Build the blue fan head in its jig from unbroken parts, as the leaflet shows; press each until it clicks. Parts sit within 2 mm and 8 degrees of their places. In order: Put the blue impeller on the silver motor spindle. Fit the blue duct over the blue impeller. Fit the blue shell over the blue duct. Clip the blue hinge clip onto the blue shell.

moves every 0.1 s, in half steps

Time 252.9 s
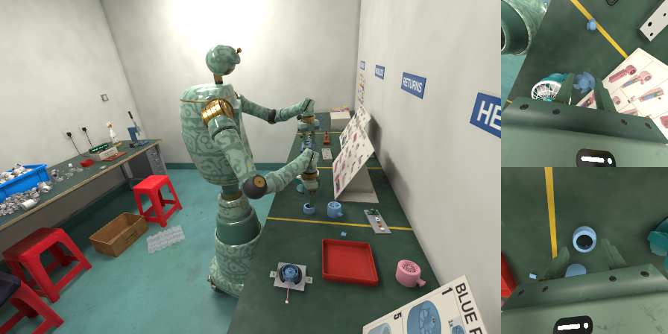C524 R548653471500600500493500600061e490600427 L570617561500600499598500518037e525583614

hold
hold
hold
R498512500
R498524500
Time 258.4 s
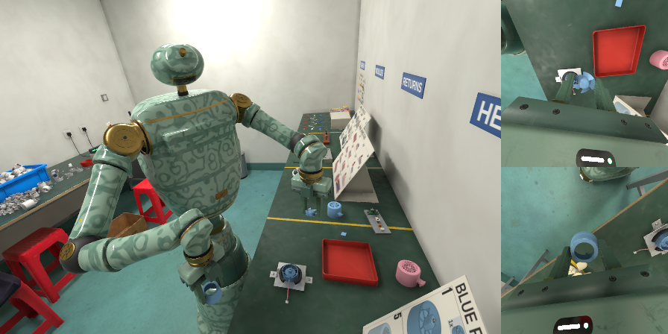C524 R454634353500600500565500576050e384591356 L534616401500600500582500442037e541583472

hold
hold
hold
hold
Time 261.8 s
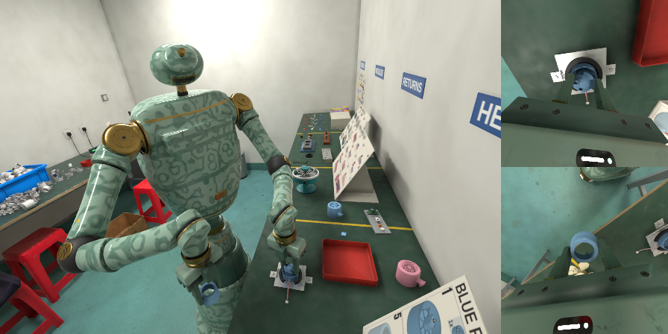C524 R454634353500600500565500576050e382591356 L513657384506600498580494440037e515598457

L498510500
L498518502
L498524502
L498526502
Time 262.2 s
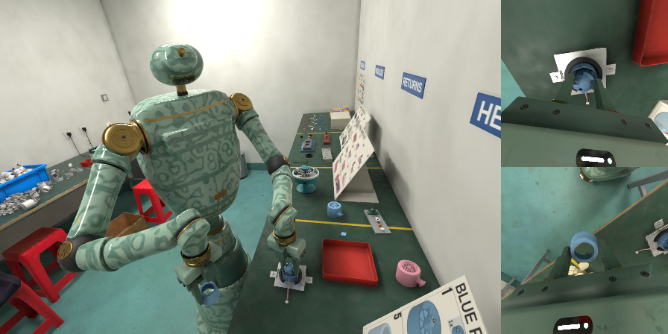C524 R454634353500600500565500576050e382591356 L513657384506600498580494440037e515598457

L500524502502500500504
L500520502
L500512502
L500502502
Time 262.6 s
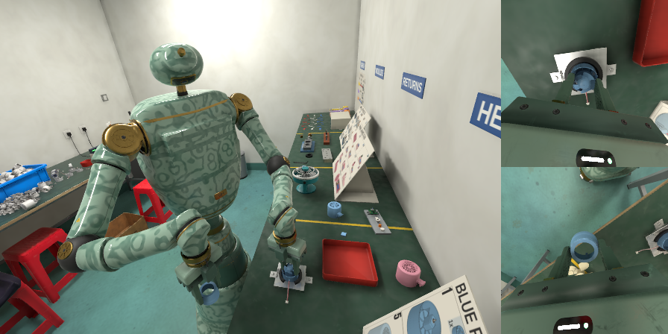C524 R454634353500600500565500576050e382591356 L513657384506600499580495440037e515597457

L500494502
L500490502
hold
hold
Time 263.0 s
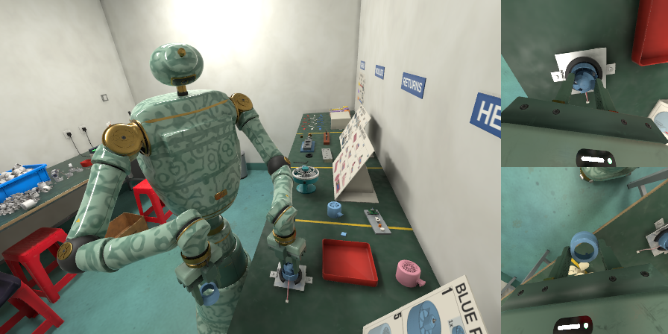C524 R454634353500600500565500576050e382591356 L513656384506600499580494440037e515598457

hold
hold
hold
hold
L498498500
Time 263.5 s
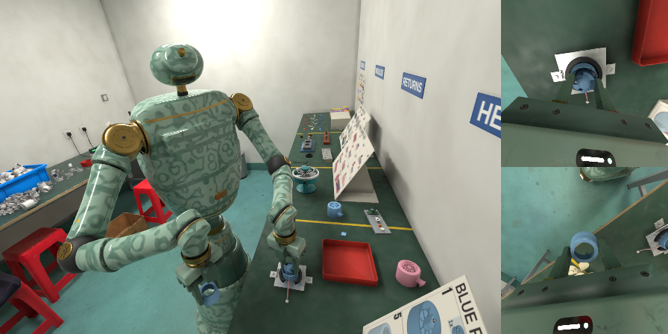C524 R454634353500600500565500576050e382591356 L513656384506600499580494440037e515598457

hold
hold
hold
L500502502
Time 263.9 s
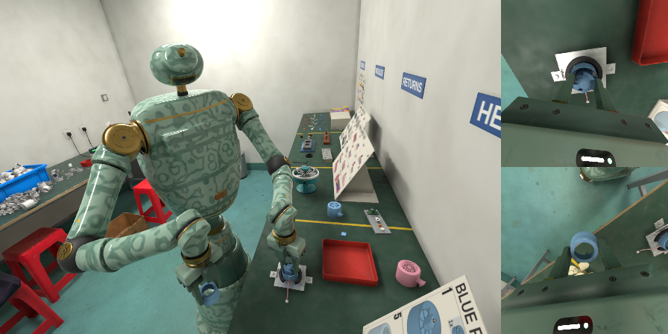C524 R454634353500600500565500576050e382591356 L512656384506600499580494440037e515598457

L500506502500498500519
hold
hold
hold
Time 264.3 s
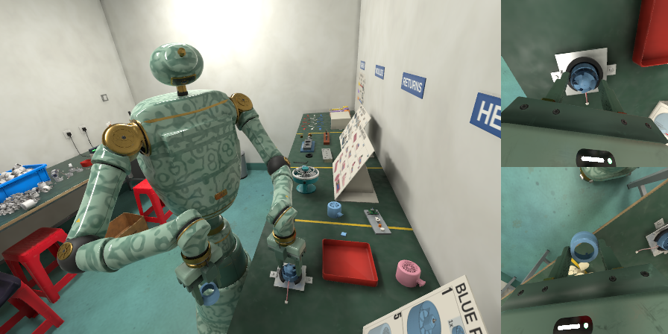C524 R454634353500600500565500576050e382591356 L512657384506600499580494441056e515598457

R504500503 L500498500
R519500509 L500480500
R537502519 L502460502
R561504533 L514442515
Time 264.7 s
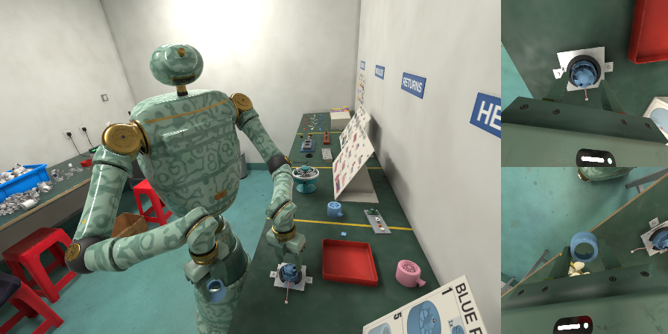C524 R460635356500600500565500576050e387592356 L513651385506600499580494441056e516597457

R580506543 L529434532500500500503
R591506547500498500500e594518519 L547450553500496502500
R595506550e599516526 L560474572502490502500
R594506552502500500500e598510530 L565490581502490502500
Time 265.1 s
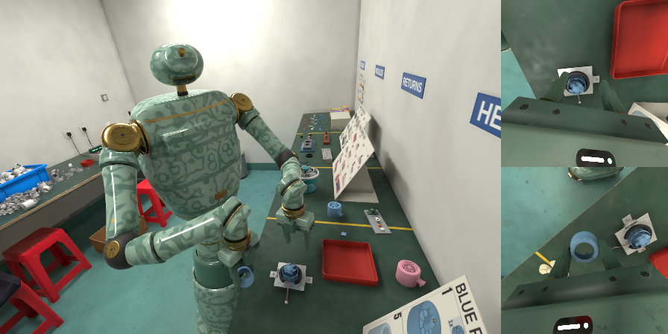C524 R480636367499600501564500576050e406595359 L523642397505600498583495444059e525597468

R595506550e595506536 L567498581502492502500e539508576
R593508549e592502543 L567500581502492502500e535504577
R593512549e589498549 L567500581502492500503e533498577
R589516547500498500500e584496552 L567502581502492500500
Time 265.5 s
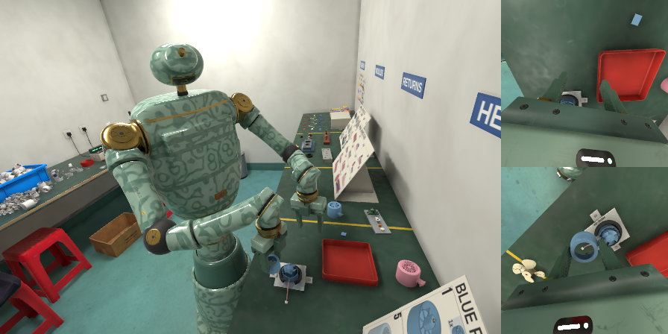C524 R500639377498600501565500576050e427596369 L537641415504600499586496449062e533598485

R582520543e576492552 L567502581502492502500
R563522534 L567500581502492502500
R541518522 L565500579502492500504
R518510511 L563500578502492500500
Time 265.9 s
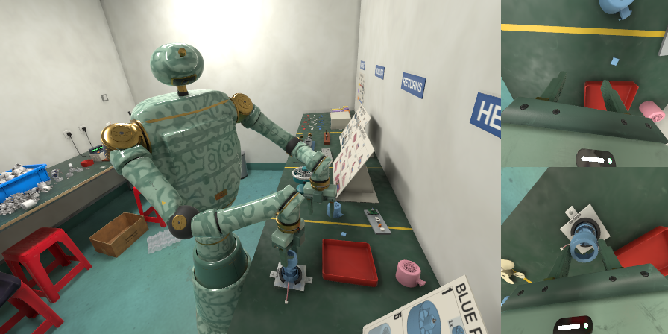C524 R512643384498600502564500577050e441593378 L552642432503600499589497455066e539595502

R506504503 L563500578502492502500
L565504579502490502500e505482564
L565508579502490502503
R498498500500500498500 L559516576502492500500
